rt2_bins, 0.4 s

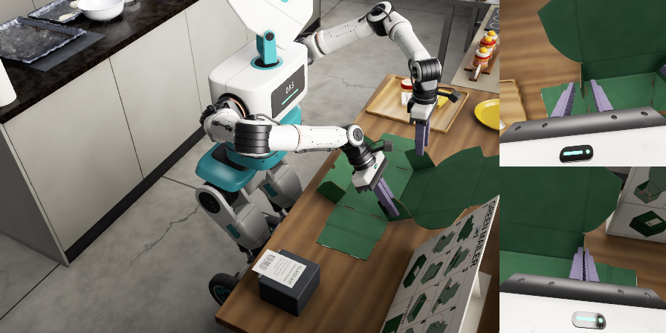R 564 -145 871, 57 3 -82, 6 -100 0, 2. L 550 100 926, 9 1 -100, 6 -100 0, 40. Base. Camera 833 -1143 1869, -47 61 -63, 83 55 -8

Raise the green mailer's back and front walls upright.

0 128 128 128 128 128 128 255 131 129 93 128 128 128 175 128 128 128
